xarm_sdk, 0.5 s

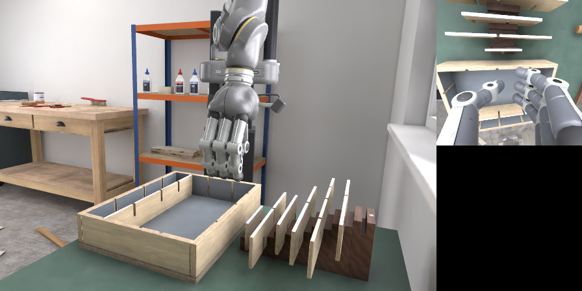R 683 54 158, 16 -7 -98, 93 -33 18, 18, tips 0 -22 176, 30 19 178, 0 19 178, -30 19 178. Camera 1328 100 332, -98 -11 -19, -11 99 3
arm.set_servo_cartesian([683.3, 53.6, 158.2, 169.8, 0.4, 70.1])
arm.set_gripper_position(99)
arm.move_thumb(0.0, -21.7, 176.0)
arm.move_index(30.3, 19.3, 177.7)
arm.move_middle(0.0, 19.3, 177.7)
arm.move_ring(-30.3, 18.6, 177.6)

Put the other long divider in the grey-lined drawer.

arm.set_servo_cartesian([718.3, 156.0, 169.8, 168.8, 0.0, 120.6])
arm.set_gripper_position(101)
arm.move_thumb(0.0, -21.7, 175.7)
arm.move_index(30.3, 18.6, 177.6)
arm.move_middle(0.0, 19.4, 177.6)
arm.move_ring(-30.3, 18.4, 177.6)
